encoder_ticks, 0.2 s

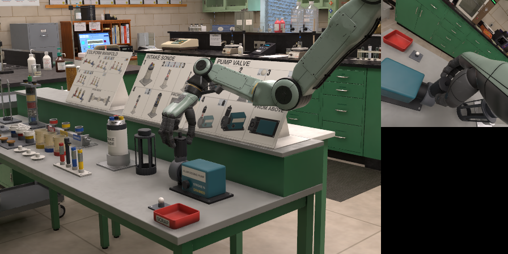R joints 2 34 71 35 -92 -66, 701 99 161, -1 0 -100, 35 94 0, 48, tips 19 22 149, 31 90 150, 9 90 150, -13 48 80. Torso joints 738. Base. Camera -402 1423 578, 61 -76 -21, -78 -62 -2
2072,2437,2858,2444,999,1297,48,19,22,149,31,90,150,9,90,150,-13,48,80,738,0,0,2048

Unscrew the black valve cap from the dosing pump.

2057,2367,2978,2365,1075,1509,49,19,22,149,31,91,150,9,90,150,-13,48,79,738,0,0,2048
